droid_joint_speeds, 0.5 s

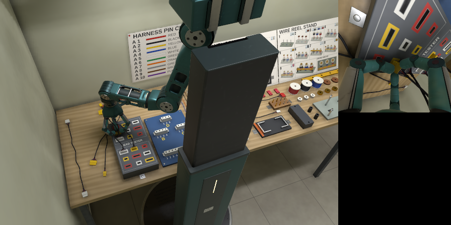R joints -52 9 83 -12 -84 -125, 257 273 831, -44 1 -90, -90 5 44, 17, tips 0 -9 129, 18 10 136, -18 11 136. Torso joints 795. Base. Camera -611 385 1924, 61 -26 -75, -37 -93 2

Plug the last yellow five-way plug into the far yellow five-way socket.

[-0.18, -0.12, 0.18, -0.32, 0.07, 0.19, 0.98, 0.000, 0.000, 0.000, 0.000, 0.000, 0.000, 0.000, 0.000, 0.000, 0.000, 0.000, 0.000, 0.000]
